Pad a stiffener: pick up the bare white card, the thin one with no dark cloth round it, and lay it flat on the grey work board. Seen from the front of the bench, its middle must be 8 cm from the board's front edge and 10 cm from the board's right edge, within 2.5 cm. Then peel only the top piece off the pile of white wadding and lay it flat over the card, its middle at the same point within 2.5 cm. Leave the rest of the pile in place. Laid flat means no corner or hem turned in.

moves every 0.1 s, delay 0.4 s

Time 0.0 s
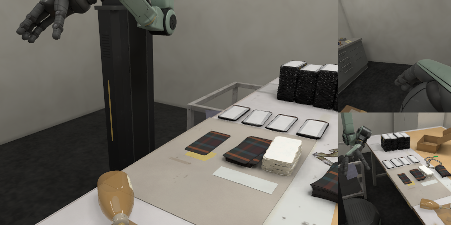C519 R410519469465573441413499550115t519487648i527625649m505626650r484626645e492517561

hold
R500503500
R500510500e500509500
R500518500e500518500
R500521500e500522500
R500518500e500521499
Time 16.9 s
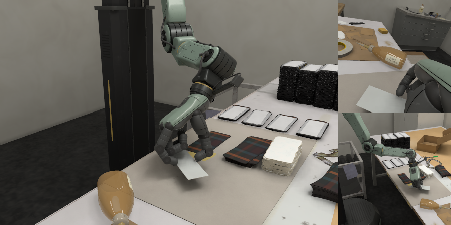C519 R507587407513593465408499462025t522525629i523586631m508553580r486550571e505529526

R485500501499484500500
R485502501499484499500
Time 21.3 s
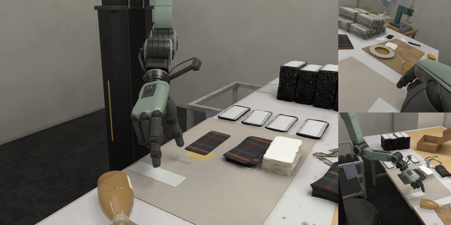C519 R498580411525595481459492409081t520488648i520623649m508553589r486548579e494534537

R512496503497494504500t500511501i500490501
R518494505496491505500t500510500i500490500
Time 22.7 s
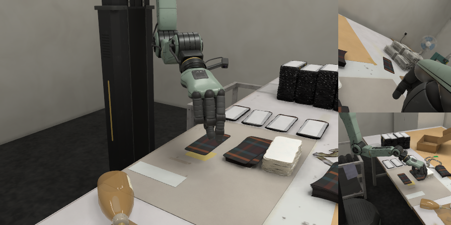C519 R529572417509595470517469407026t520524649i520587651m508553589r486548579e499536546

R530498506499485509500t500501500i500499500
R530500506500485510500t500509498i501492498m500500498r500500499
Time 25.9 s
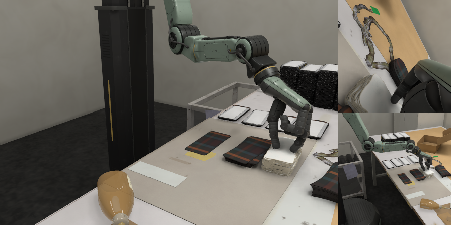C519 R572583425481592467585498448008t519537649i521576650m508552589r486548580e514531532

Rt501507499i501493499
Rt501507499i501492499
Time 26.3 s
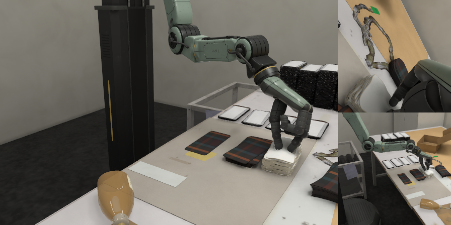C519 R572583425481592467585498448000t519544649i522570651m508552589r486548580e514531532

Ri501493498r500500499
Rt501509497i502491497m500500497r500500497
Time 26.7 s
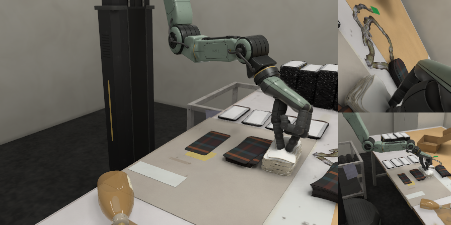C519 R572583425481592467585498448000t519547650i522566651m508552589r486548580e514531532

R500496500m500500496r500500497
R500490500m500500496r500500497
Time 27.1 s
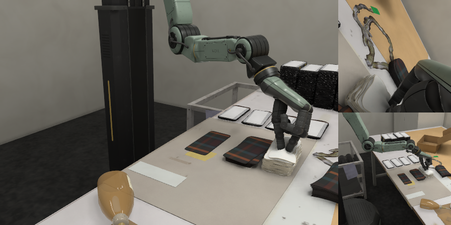C519 R572583425481592467585498448000t519547650i522567651m508553586r486549577e514531532

R500480500
R500485500r500501499
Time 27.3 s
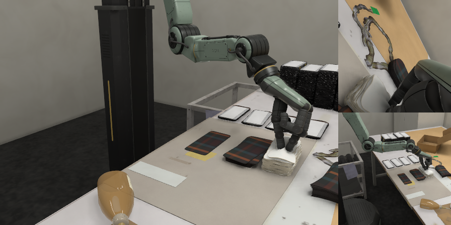C519 R572583425481592467585498448000t519547650i522567651m508553584r486549576e513531532

R500491500
R500496500
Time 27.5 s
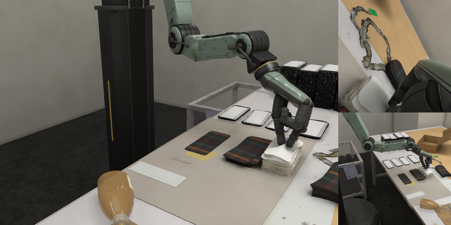C519 R572578425481592467585498448000t519547650i522567651m508553581r486549573e514530532

hold
hold
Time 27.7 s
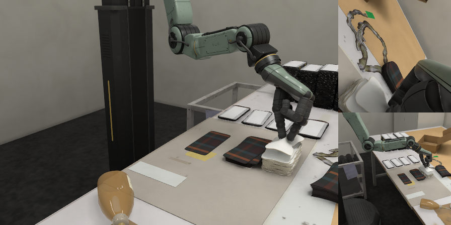C519 R572574425481592467585498448000t519547650i522567651m508553581r486549572e514530531

hold
hold
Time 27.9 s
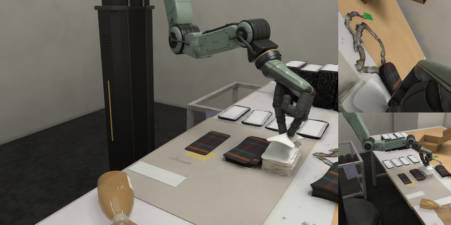C519 R572572425481592467585498448000t519547650i522567651m508553581r486550571e514530531

hold
hold
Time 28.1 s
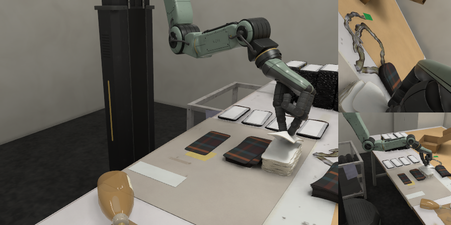C519 R572572425481592467585498448000t519547649i522567651m508553581r486550571e514530531

hold
hold
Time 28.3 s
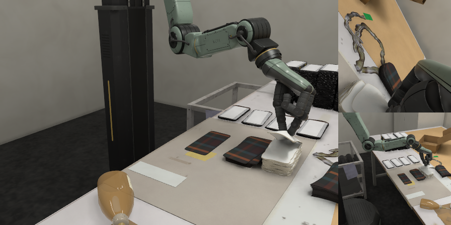C519 R572572425481592467585498448000t519547649i522567651m508553581r486550571e514530531

hold
hold
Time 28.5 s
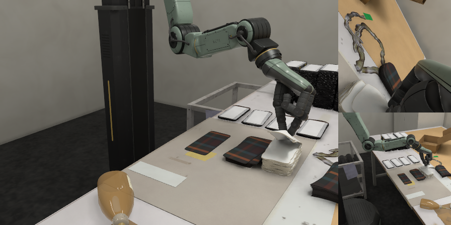C519 R572572425481592467585498448000t519547649i522567651m508553581r486550571e514530531

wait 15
R496498499500503500500
R491497498500506500500
R485496497500509500500
R480495496500512500500
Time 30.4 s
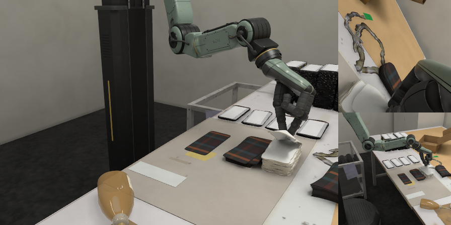C519 R572572425481592467585499448000t519548649i522567651m508553581r486550571e514530531

R477496495500515500500
R474499494500517500500
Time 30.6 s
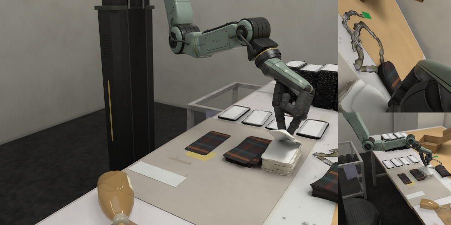C519 R570572425480592468583498444000t519548649i522567651m508553581r486550571e514530531

R472501494500517501500
R472503494500517501500
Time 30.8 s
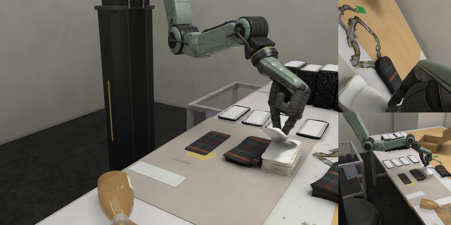C519 R565571424477593470577498437000t519548649i522567651m508553581r486550571e513531532

R472504493499517500500
R471504493499517500500
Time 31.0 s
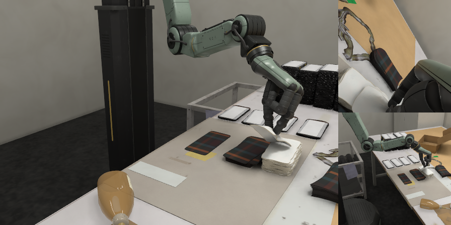C519 R559570423474593473568498427000t519548649i522567651m508553581r486550571e512531533

R471503493500518501500
R472503493500518501500
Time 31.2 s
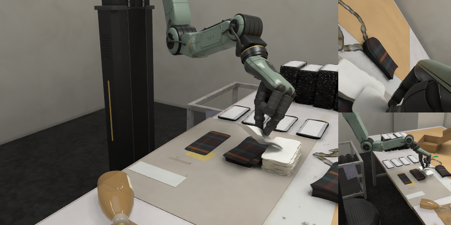C519 R553571422470593477558498419000t519548649i522567651m508553581r486550571e511531533

R472503493500517501500
R471504493500517501500
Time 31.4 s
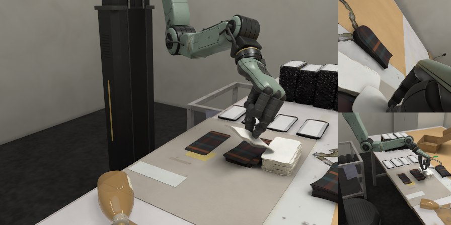C519 R546572420468593480547498412000t519547649i522567651m508553581r486550571e510532533

R471503493500517500500
R471503493500517500500
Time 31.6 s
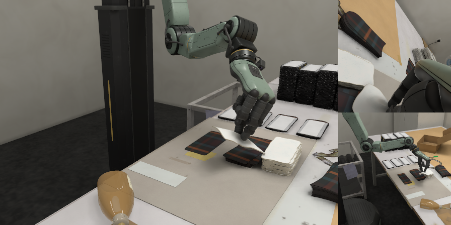C519 R540572419465593485534498406000t519547649i522567651m508553581r486550571e510531532

R471503493500517501500
R471503493500517501500
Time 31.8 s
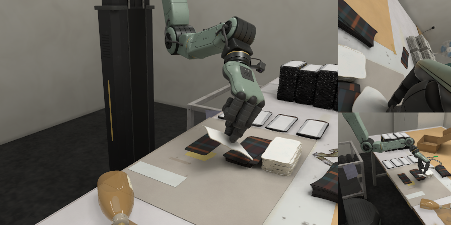C519 R533573418463593490521498402000t519547649i522567651m508553581r486550571e510531531

R471503493500517500500
R471503493500517500500
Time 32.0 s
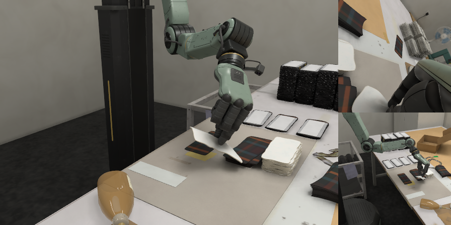C519 R526574417463593495508498400000t519547649i522567651m508553581r486550571e510530529

R470503493500517501500
R471503493500517501500
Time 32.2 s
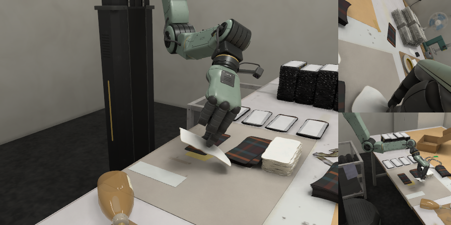C519 R520575415462593500495498400000t519547649i522566651m508553581r486550571e509529526

R471504493500517500500
R471504493500517500500
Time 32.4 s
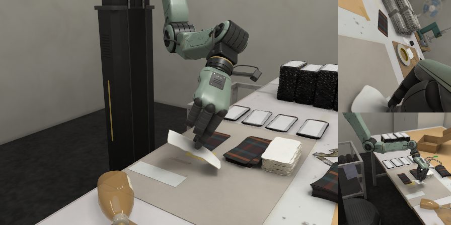C519 R513576414463593505482499402000t519547649i522566651m508553581r486550571e509528523

R471509494500517501500
R474515494500515501500
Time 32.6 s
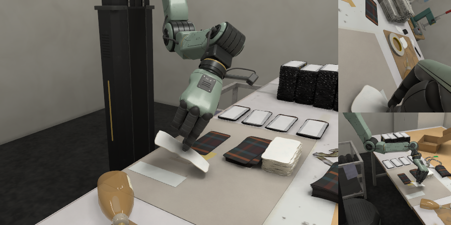C519 R506577413464593511469499405000t518547649i522566651m508553581r486550571e509526519

R483521496500510500500
R492523498499505500500
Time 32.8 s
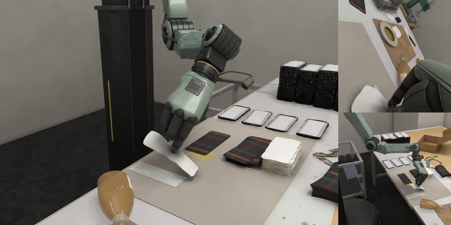C519 R500578411466593515456499410000t518547649i522566651m508553581r486550571e508524515

R497519500
R500511500
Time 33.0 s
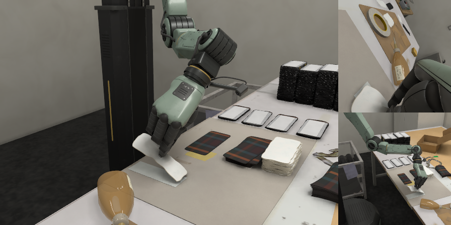C519 R494581410468593520446499416000t518547649i522566651m508553581r486550571e507521511

R500505500
hold
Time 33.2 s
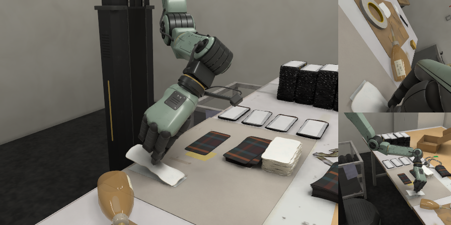C519 R492586410469593521442499419000t518547649i522566651m508553581r486550571e507520509

hold
hold
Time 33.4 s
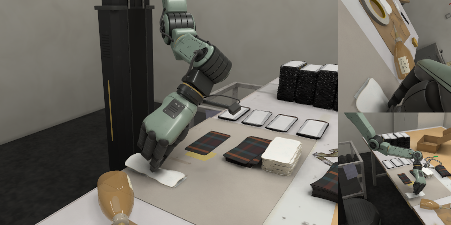C519 R492589410469593521442498419000t518547649i522566651m508553581r486550571e507519508

R501499500t501505498i500494498
R501498500t501491500i498508500m500500504r500499503
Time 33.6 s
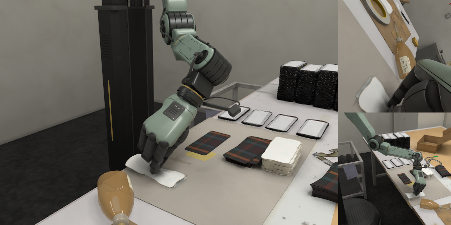C519 R492589410469593520442498419000t518547649i522566651m508553581r486550571e507519508

R500497500t501475500i497524500m500500507r500499507
R500497500t501470500i497532500m500500504r500499507
R500496500i499521499m500500503r500500505
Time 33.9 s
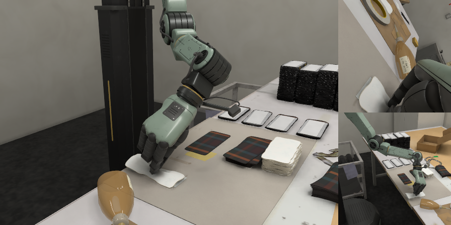C519 R492589410469593520442498419000t518547649i522566651m508553581r486550571e507520508

R500495500t500490499m500500503r500500502
R500493500
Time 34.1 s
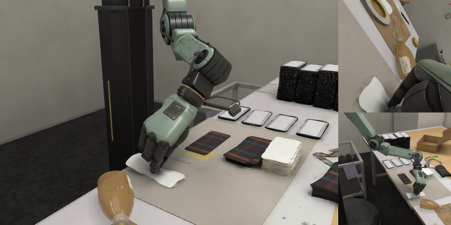C519 R492589410469593520442498419000t519543649i521569651m508552583r486549573e507520508

R500490500m500500502
R500484501
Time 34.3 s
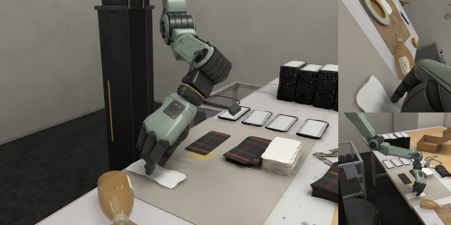C519 R492588410469593520442498419031t519522649i519592651m508552586r486548578e507520509

R500477503499500499500
R500472507496500498500
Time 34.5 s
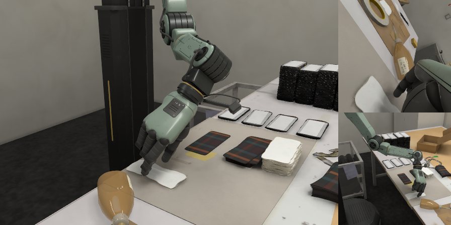C519 R492587410469593520442498419038t519517649i520595650m508552588r486549580e507520509

R499470511493499496500
R499469515491499495500
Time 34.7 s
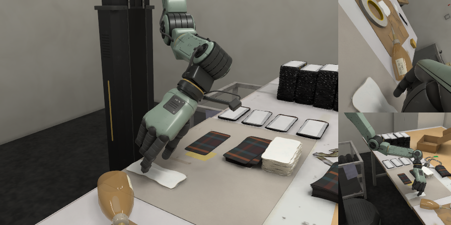C519 R492584410469593520442498419038t519516649i520595650m508552589r486549580e507520509

R498471518489499494500
R499475516490499495500
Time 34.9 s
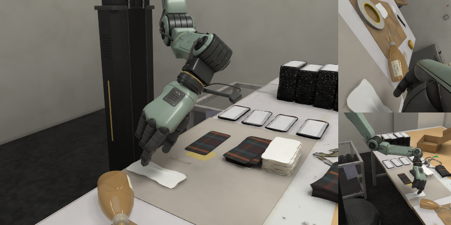C519 R492579410470594518442497419038t519516649i520595650m508552589r486549580e506523513

R499480513492499496500
R499486509494500496500
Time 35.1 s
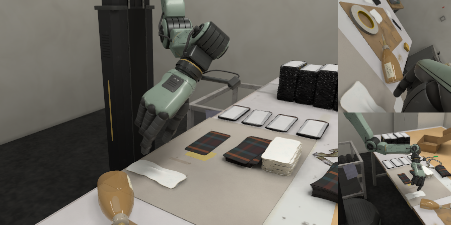C519 R492572413473595512443494418038t519516649i520595650m508552589r486549580e504526519

R500490507496500497500
R500495504498500499500
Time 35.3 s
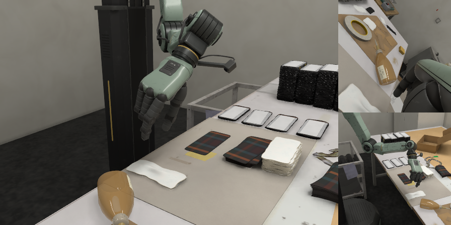C519 R492565417477597503443489418038t519516649i520595650m508552589r486549580e503530526

hold
R500500500500500500500
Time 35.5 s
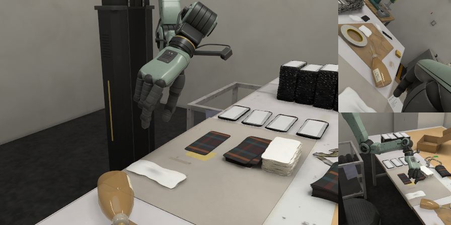C519 R492561419480598497443486419038t519516649i520595650m508552589r486549580e502531530

hold
hold
